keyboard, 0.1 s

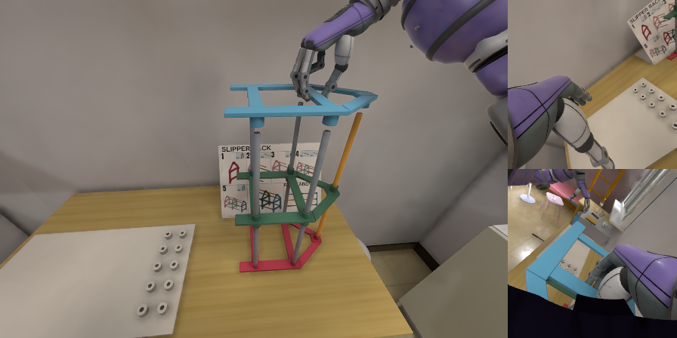R 121 89 377, -4 100 1, -100 -3 -4, 19, tips 15 29 124, 24 63 125, 6 63 125, -11 43 56. L -456 229 140, 0 100 0, 0 0 -100, 96, tips 15 12 123, 21 -106 124, 4 -106 125, -13 -107 122. Base. Head 0 36. Camera 595, 0 59 81, 100 0 0

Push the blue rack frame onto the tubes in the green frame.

R> f3 x15
